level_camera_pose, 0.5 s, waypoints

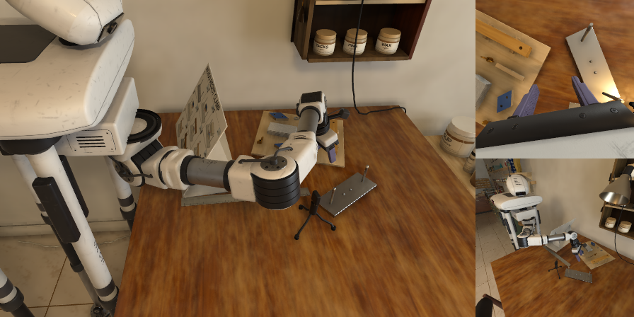R 288 706 868, 34 92 18, 47 0 -89, 65. Base. Camera 1616, 0 65 76, 100 0 0
R572676467534592518547500411065 B500500500

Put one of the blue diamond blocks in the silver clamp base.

R546681501545589510520501402065
